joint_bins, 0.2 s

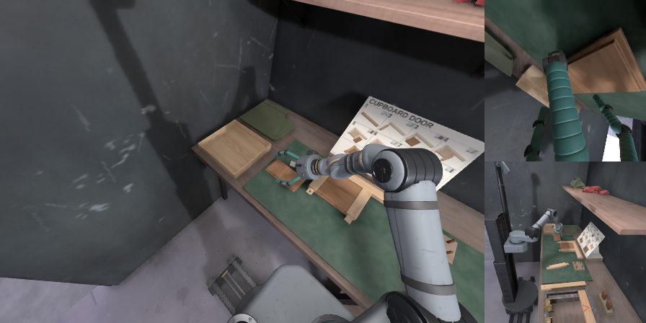R joints 20 -66 56 96 95 34 -57, 484 442 875, 1 70 -72, -1 -72 -70, 128. Torso joints 764. Base. Camera -7 221 1590, 43 43 -80, 71 -71 0

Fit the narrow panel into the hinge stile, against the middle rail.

129 126 133 125 132 128 124 255 128 128 128 128
